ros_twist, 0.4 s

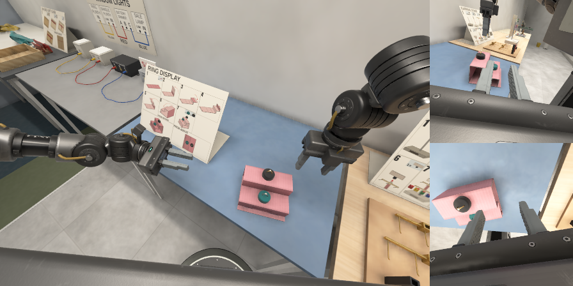R 395 -253 1001, 0 1 -100, -18 -98 -1, 60. L 383 107 1008, -18 -98 -1, -98 18 -5, 26. Base. Camera 128 5 1402, 64 5 -76, 8 -100 0

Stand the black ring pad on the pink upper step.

right_twist: {linear: {x: -0.026, y: -0.137, z: 0.031}, angular: {x: 0.00, y: 0.00, z: 0.00}}
right_gripper: {position: 0.060}
left_twist: {linear: {x: 0.000, y: 0.000, z: 0.000}, angular: {x: 0.00, y: 0.00, z: 0.00}}
left_gripper: {position: 0.026}
cmd_vel: {linear: {x: 0.000, y: 0.000}, angular: {z: 0.000}}
